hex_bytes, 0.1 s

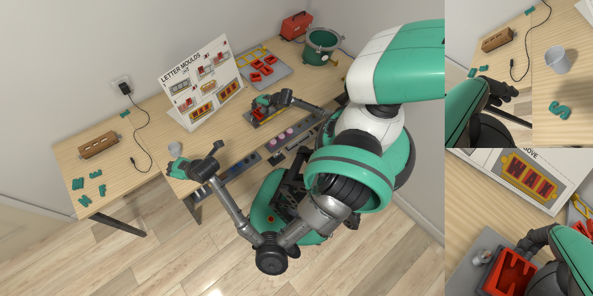R 181 881 693, 0 100 1, -58 -1 81, 58, tips 15 7 124, 24 81 125, 7 80 124, -10 42 56, -22 42 51. L -135 742 299, 0 100 0, 86 0 -51, 96, tips 15 12 123, 21 -106 124, 4 -106 125, -13 -107 122, -28 -104 102. Base. Camera 1713, -1 88 48, 100 1 0

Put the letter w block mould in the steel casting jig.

8008008008008008002BA8007D58007FF83A8007FF83D8068007F98218067F8821800800800800800800000800800800800800800800800800800800800800800800800800800
